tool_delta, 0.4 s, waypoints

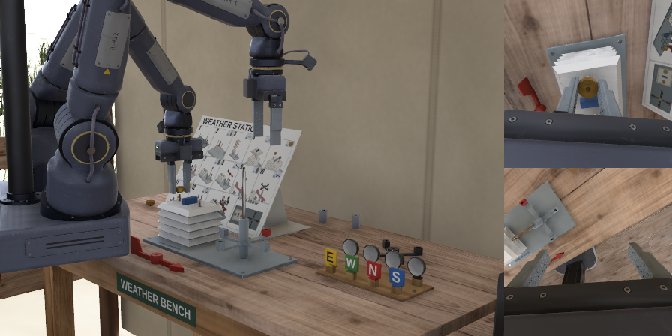R 30 218 1479, 0 100 0, 27 0 -96, 110. L -179 402 1813, 0 100 0, 88 0 47, 26. Base. Camera 533, 0 19 98, 100 0 0

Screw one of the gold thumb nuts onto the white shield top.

R500499500501499500500 L500499509500500500475 B500500500
